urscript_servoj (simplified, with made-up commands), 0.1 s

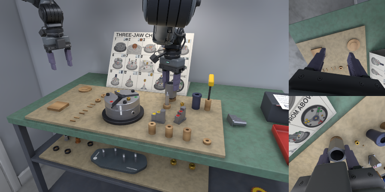R joints 4 -7 -13 73 27 -76 15, 425 -139 78, 0 0 -100, -46 -89 0, 44. L joints 18 56 -50 101 -68 -37 0, 330 331 160, 0 0 -100, 91 -40 0, 62. Torso joints 786. Base. Camera -302 -285 382, 85 31 -43, 33 -94 -2
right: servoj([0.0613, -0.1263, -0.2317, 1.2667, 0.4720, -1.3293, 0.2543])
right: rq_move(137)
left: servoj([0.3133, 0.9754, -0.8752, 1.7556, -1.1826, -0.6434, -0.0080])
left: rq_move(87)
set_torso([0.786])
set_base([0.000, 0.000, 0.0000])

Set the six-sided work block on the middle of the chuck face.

right: servoj([0.0454, -0.0921, -0.2871, 1.3653, 0.5064, -1.4146, 0.2472])
right: rq_move(164)
